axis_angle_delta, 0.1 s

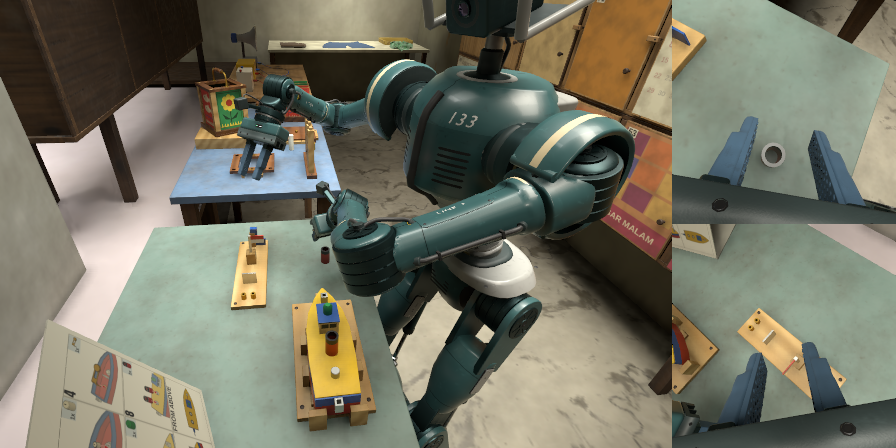R 401 -295 1063, 50 34 -80, 57 -82 0, 33. L 235 -231 884, 0 -65 -76, -100 0 -1, 46. Base. Camera 556 514 1441, -36 -76 -54, -91 41 2

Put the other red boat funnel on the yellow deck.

left position: 0.0 0.2 -0.5; rotation: 0.79 -0.61 0.02 0.3
base: 0.0 0.0 0.0
